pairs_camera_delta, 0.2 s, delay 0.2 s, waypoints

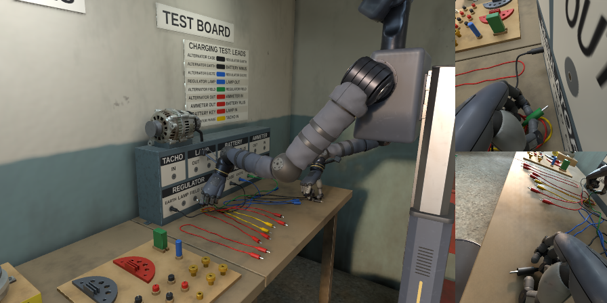R 389 219 1319, 16 99 -2, -82 12 -55, 12, tips 17 27 106, 18 66 108, 7 43 74, -10 40 66, -21 39 59. L -91 212 1201, -23 82 53, 36 -43 83, 1, tips 21 -35 106, 19 -56 107, 7 -45 63, -10 -43 56, -22 -41 51. Base. Camera 496, 0 -98 -21

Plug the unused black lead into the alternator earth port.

R: position x=+1 y=+9 z=+1 rotation rx=-0.2 ry=+0.8 rz=-0.2 thumb thumb_x=+0 thumb_y=+0 thumb_z=+0 index index_x=+0 index_y=+0 index_z=+0 middle middle_x=+0 middle_y=+0 middle_z=+0 ring ring_x=+0 ring_y=+0 ring_z=-1 little little_x=+1 little_y=+0 little_z=-1 | L: position x=+4 y=-3 z=+3 rotation rx=+0.1 ry=+0.1 rz=+0.1 grip=-1 thumb thumb_x=+1 thumb_y=-12 thumb_z=-6 index index_x=+3 index_y=+11 index_z=-7 middle middle_x=+0 middle_y=+0 middle_z=+0 ring ring_x=-1 ring_y=+0 ring_z=-1 little little_x=+1 little_y=-1 little_z=-1
